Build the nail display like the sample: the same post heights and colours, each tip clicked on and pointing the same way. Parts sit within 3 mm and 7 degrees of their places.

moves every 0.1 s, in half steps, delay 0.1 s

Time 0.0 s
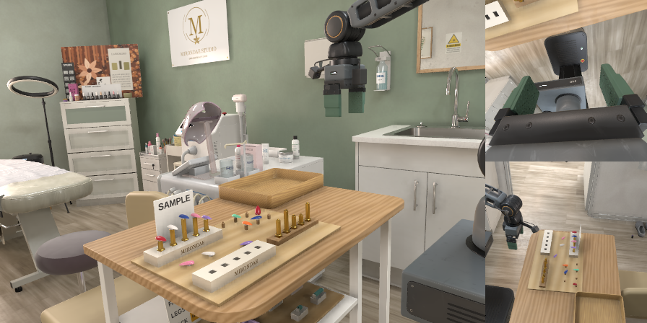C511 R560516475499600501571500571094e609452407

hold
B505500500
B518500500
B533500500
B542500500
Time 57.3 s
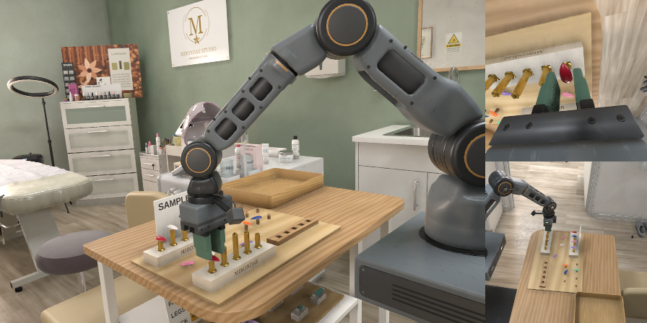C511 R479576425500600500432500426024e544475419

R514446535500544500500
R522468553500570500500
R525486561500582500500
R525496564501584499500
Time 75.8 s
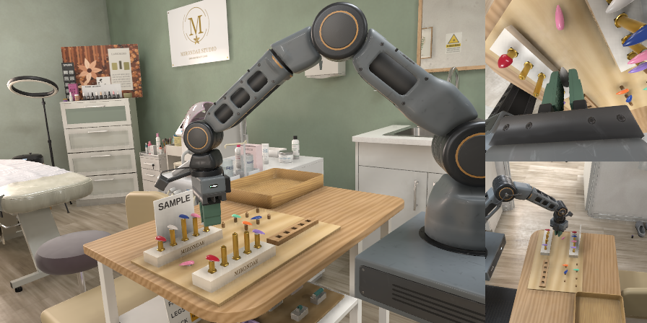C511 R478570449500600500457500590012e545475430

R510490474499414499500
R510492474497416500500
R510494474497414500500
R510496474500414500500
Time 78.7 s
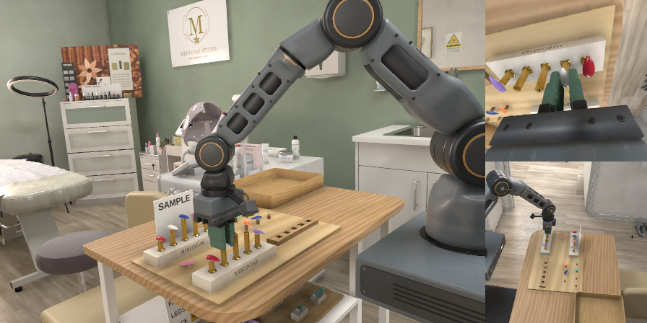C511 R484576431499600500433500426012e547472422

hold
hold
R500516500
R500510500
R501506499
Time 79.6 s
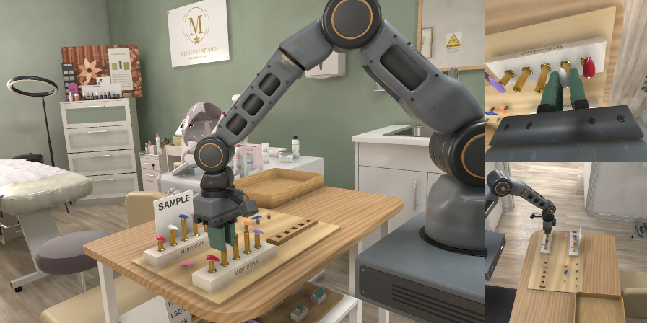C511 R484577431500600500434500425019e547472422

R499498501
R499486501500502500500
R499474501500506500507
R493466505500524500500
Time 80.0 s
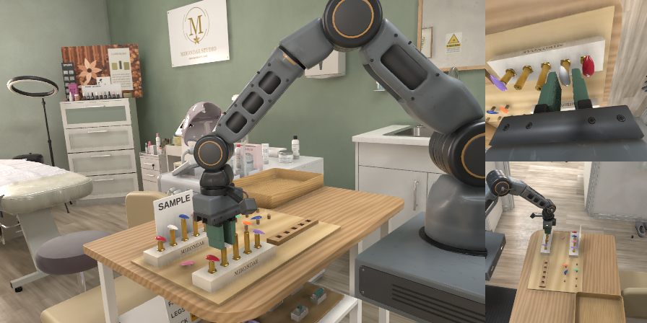C511 R484575431500600500433500426020e548471422

R485468511500544500500
R476478514500562500500
R474488517500574500500
R472494518501578499500
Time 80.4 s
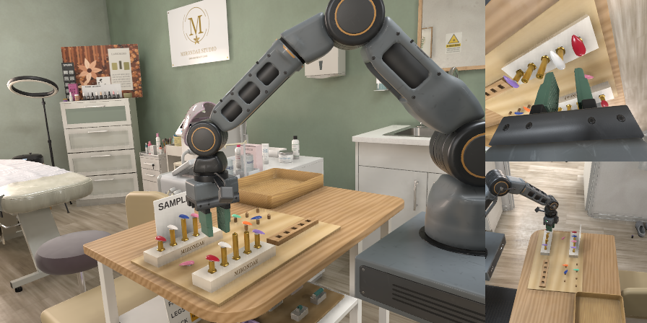C511 R481569433500600500410500456027e549471422

R472498518503580500500
R472500518501582501500
R472502518500580500500
R472504518500580500500
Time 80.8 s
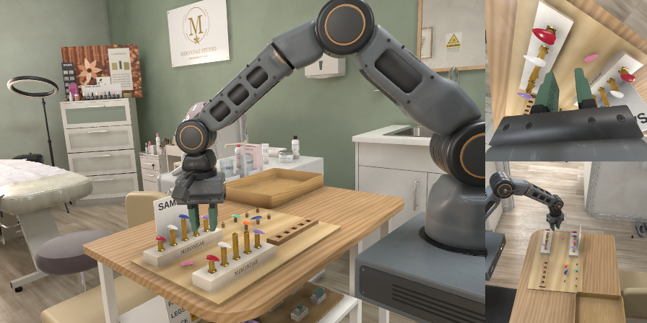C511 R474568438500600500401500515027e546474424

R474506517501580501500
R474508517501580501500
R472514518500580500500
R472528518500578500500
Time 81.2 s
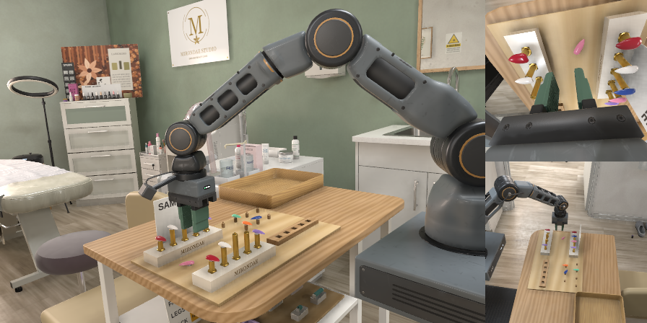C511 R468570441500600500427500569027e541479426

R475542515500572500500
R485554511500550500500
R492562506501526501500
R497552503501510501500
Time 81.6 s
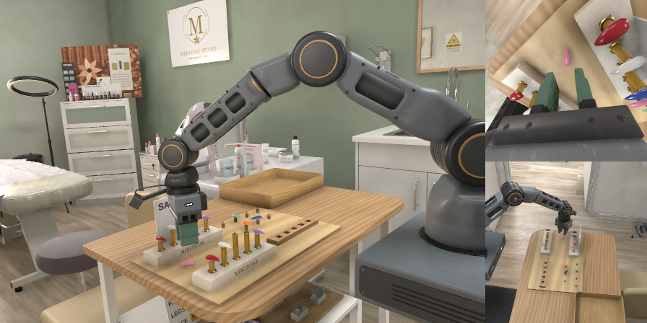C511 R464580444500600500465500594027e536487428

R500536500
R500516500
hold
hold
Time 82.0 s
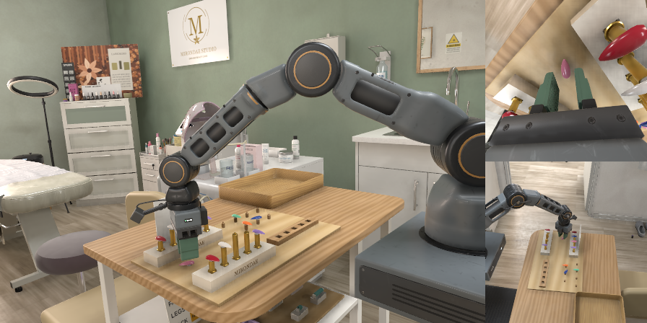C511 R464587444500600500467500594027e533491429

R500510500500496500500
R500520500500494500500
R500526500
R500526500500498500500
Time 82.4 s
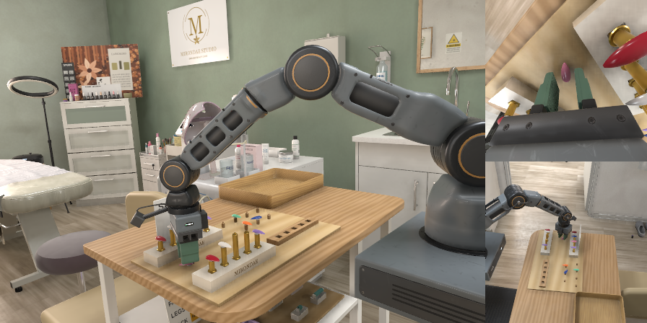C511 R464589444500600500465500594027e532492429

R500516500
hold
hold
R501500501500500500473
hold
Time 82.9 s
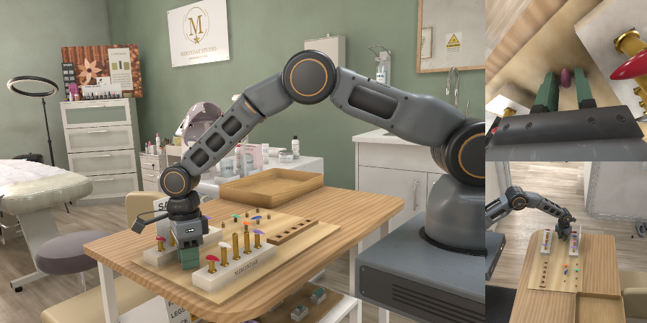C511 R464592444500600500464500593027e531494429

R500500500
hold
hold
hold
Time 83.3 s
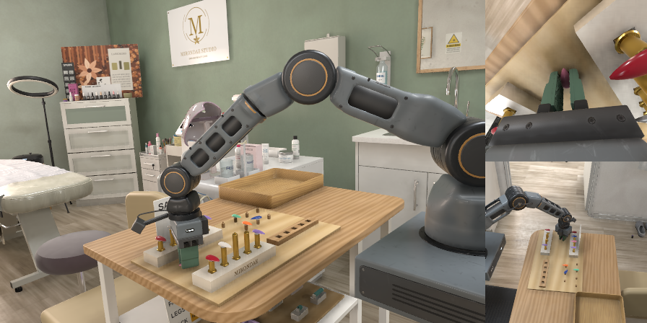C511 R464592444500600500464500593013e531494429

hold
hold
R500484500
R500466500
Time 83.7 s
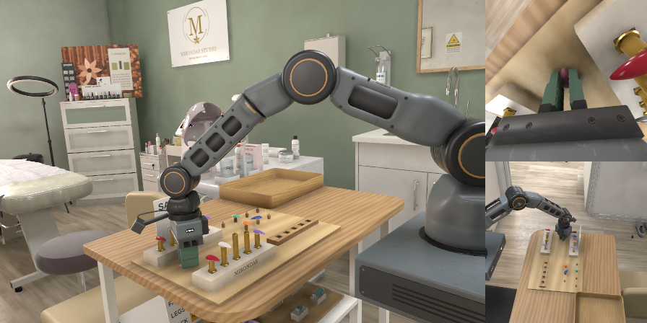C511 R464592444500600500464500593012e531494429

R500440500
R501420501500498500500
R510404501500484500500
R520400499499464499500
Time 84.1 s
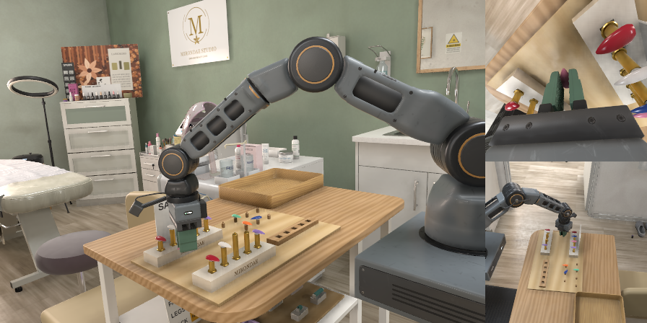C511 R464582444499600500464500593012e535488428

R533418500499442499500
R543446501499424499500
R547470500500416500500
R547484500500416500500
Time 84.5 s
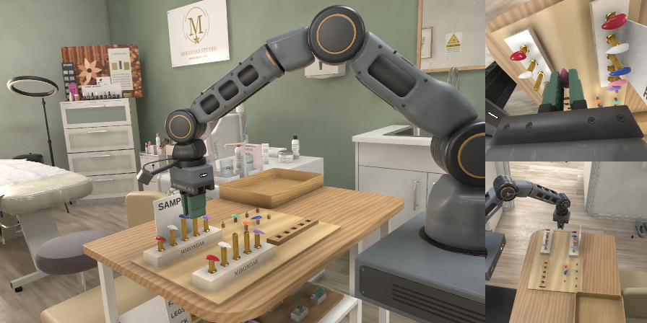C511 R471563444500600500429500570012e544476427

R548492501499414499500
R547496502499414499500
R547498500500416500500
R547500500500414500500
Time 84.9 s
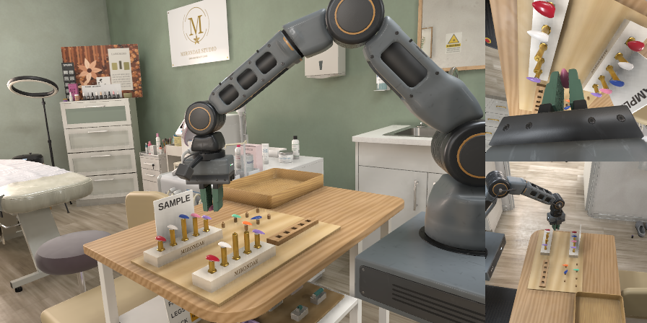C511 R480560444500600499402500521012e552469426

R548500501500414500500
R545502501500416500500
R541508500500424500500
R535514500499438499500
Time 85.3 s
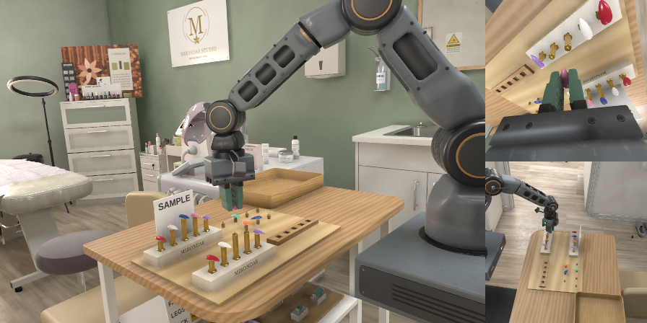C511 R491560444500600500413500451012e559464426

R521522501499460499500
R510524501500480500500
R503516500
hold
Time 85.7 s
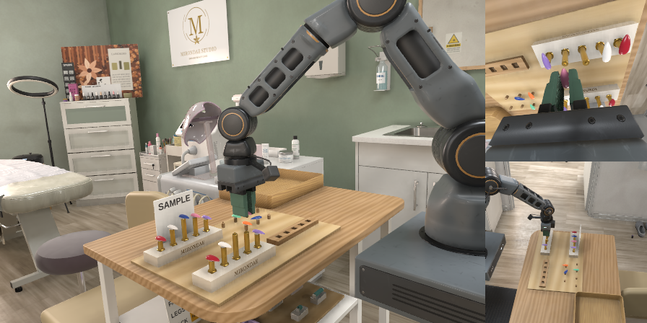C511 R496565444500600500433500426012e560463426

R500500500500500500500
hold
R500502500
R501512501
R503526500
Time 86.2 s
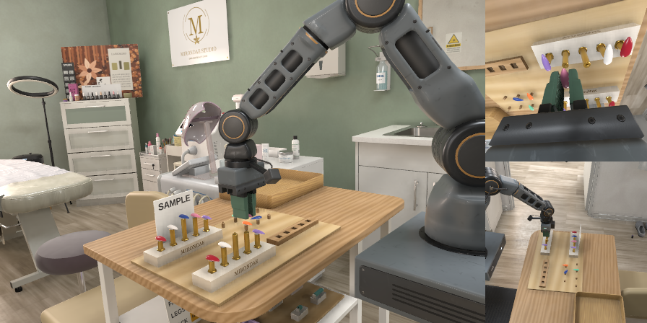C511 R497566444500600500434500425012e560463426

R500534500
R500534500
R500526500
R503518500
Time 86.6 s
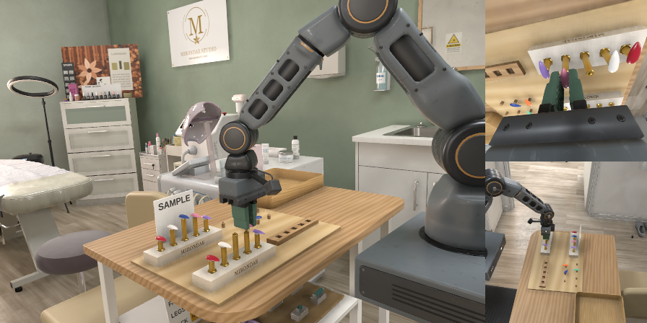C511 R497572445500600500434500425012e556466427

R501514499
R500518500
R501524501
R501522501
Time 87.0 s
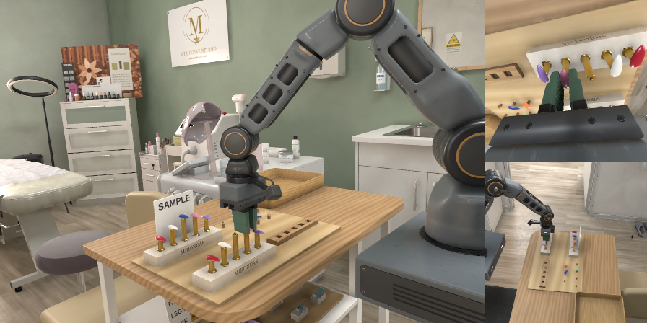C511 R497574444499600500434500425012e555467427

R504522498
hold
hold
hold
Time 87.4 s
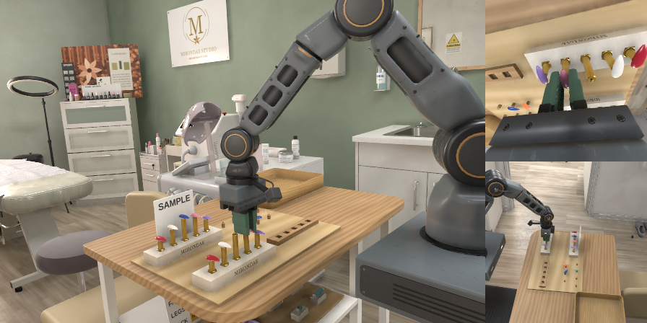C511 R496575445499600500434500425012e555467427

R503516500
R503512500
R503506500
R503502500500500497510
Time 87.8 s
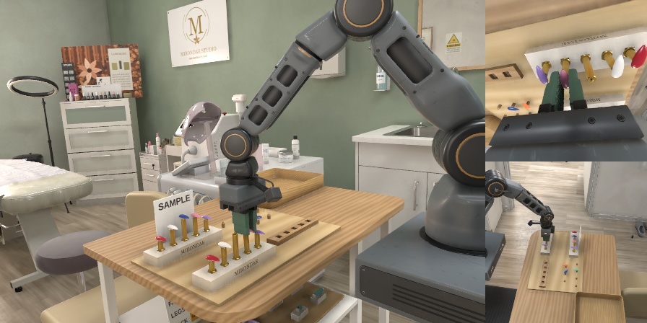C511 R496575445499600500434500425012e555467427

R503500500500500497508
hold
hold
R500498500
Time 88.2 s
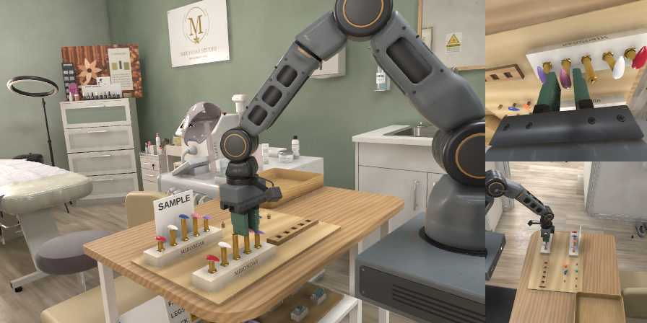C511 R497575445500600500434500425020e555467427

R500486500
R500474503500504500507
R502464518500516500500
R503462535500532500500
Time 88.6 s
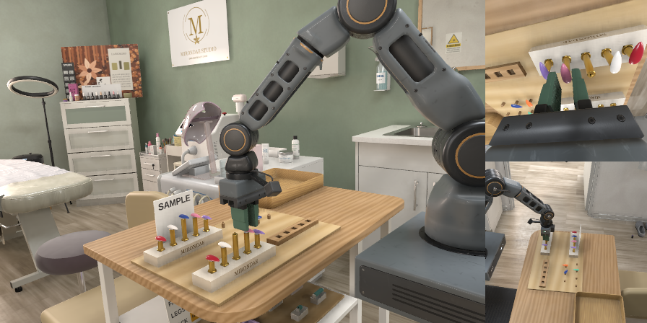C511 R497571445500600500432500427020e557466427

R506476555500552500500
R508492570500568500500
R510500580500576500500
R510500583501578501500
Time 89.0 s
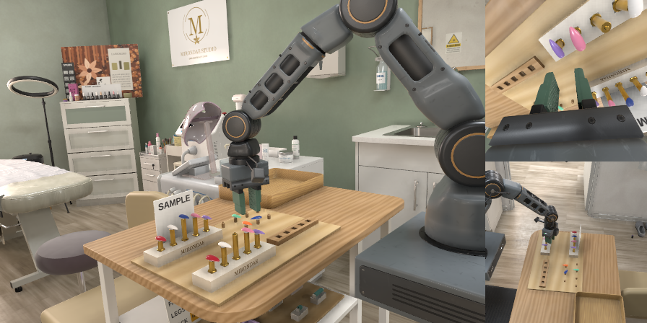C511 R498567458500600500408500462027e559465431

R510500583503580500500
R510500583501580499500
R510502583500580500500
R510502583500580500500
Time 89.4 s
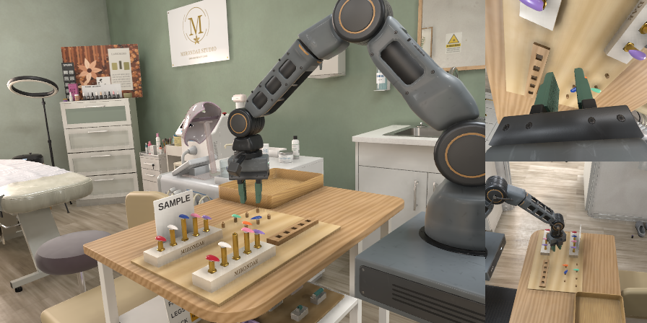C511 R501566477500600500402500522027e559467439

R510502583501580499500
R509508582501578499500
R509524576503574500500
R508542568503566500500
